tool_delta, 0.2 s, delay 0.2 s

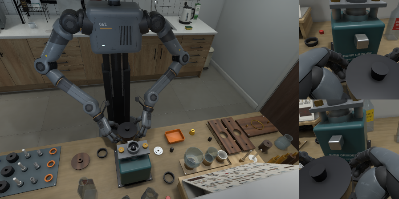R -113 831 594, 67 72 18, 16 9 -98, 73, tips 16 2 123, 28 94 125, 6 89 124, -13 41 65. L -13 830 620, -56 81 -16, -37 -7 93, 68, tips 15 -4 124, 28 -91 125, 6 -85 124, -13 -41 61. Base. Camera 915, 6 68 73, 100 -8 0

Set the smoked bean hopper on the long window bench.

R498501451500500500507t500496500i500502500m500505500r500500500 L490498452500500500508t501504500i500497500m500490500r500500504 B500500500
